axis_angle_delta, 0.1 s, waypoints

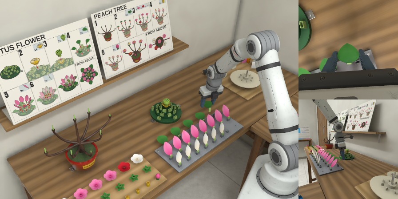R 500 -329 61, 13 -9 -99, -58 -81 0, 51. Camera 59 990 1188, 40 -67 -63, -86 -52 1

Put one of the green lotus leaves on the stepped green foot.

position: 3.2 0.7 0.5; rotation: 0.01 0.05 -1.00 24.1; gripper: 4.8
